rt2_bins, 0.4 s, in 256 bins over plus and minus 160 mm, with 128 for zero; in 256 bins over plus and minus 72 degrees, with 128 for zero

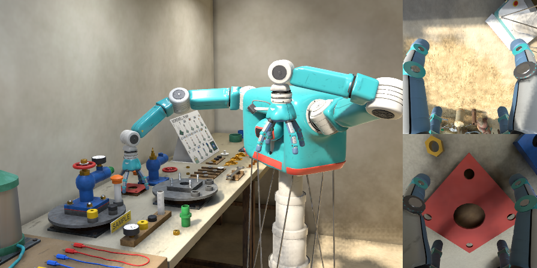R 580 -354 27, 0 1 -100, -73 68 1, 126, tips 0 -72 123, 71 0 123, 0 71 123, -71 0 123. L 305 402 328, 0 0 -100, 0 -100 0, 126, tips 0 73 123, 73 0 123, 0 -73 123, -73 0 123. Base. Camera 986 1475 605, -37 -91 -19, -93 38 -2

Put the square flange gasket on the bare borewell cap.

0 128 128 125 128 128 128 0 128 128 128 128 128 128 128 128 128 128 128 128 128 128 128 128 128 128 0 128 128 128 128 128 128 128 128 128 128 128 128 128 128 128
